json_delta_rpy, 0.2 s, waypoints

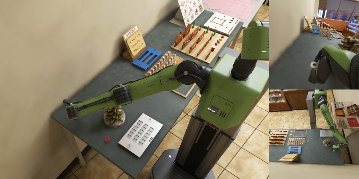R 286 -675 82, -10 -42 -90, -98 19 2, 13, tips 17 26 106, 18 64 108, 6 44 68, -10 41 61. Base. Camera 712 33 1159, -52 -40 -76, -62 79 1

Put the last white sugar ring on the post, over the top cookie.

{"arm": {"position": {"x": -0.1, "y": 0.1, "z": 0.0}, "rotation": {"roll": 0.0, "pitch": -0.1, "yaw": 0.0}, "grip": 0.12, "thumb": {"thumb_x": 0.0, "thumb_y": 0.9, "thumb_z": -0.5}, "index": {"index_x": 0.4, "index_y": -2.4, "index_z": -0.9}, "middle": {"middle_x": 0.0, "middle_y": 0.0, "middle_z": -0.1}}, "base": {"forward": -0.5, "left": 0.0, "turn_left": -0.1}}
